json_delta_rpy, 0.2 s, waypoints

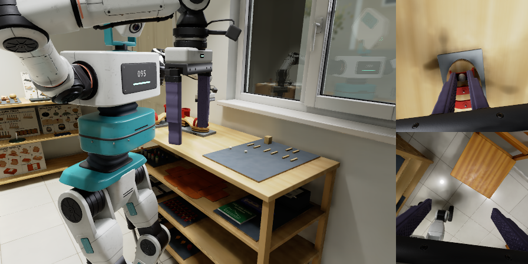R 458 -277 320, 0 0 -100, 0 -100 0, 128. L 109 698 89, 0 0 -100, -35 -94 0, 22. Base. Camera 687 -775 472, -37 89 -28, 92 39 1

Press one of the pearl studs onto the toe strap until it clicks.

{"right": {"position": {"x": 0.4, "y": 0.7, "z": -0.3}}, "left": {"position": {"x": -0.5, "y": 0.3, "z": -0.9}, "rotation": {"roll": -0.1, "pitch": 0.0, "yaw": -0.1}}, "base": {"forward": 0.5, "left": -0.1, "turn_left": 0.0}}
